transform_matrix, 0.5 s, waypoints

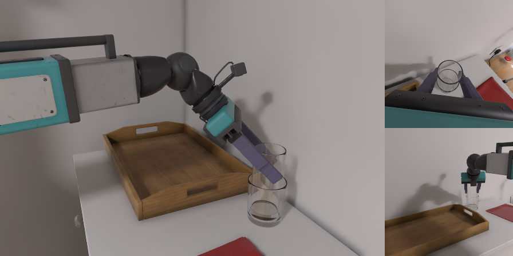R 806 -27 121, 60 -37 -71, -53 -85 0, 63. Camera 433 -462 395, 39 86 -33, 91 -41 0
matrix: 0.602 -0.533 0.595 0.806 -0.380 -0.846 -0.374 -0.027 0.703 -0.001 -0.711 0.121; gripper: 0.063

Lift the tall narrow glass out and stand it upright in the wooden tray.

matrix: 0.604 -0.525 0.599 0.805 -0.374 -0.851 -0.369 -0.024 0.703 -0.001 -0.711 0.225; gripper: 0.052
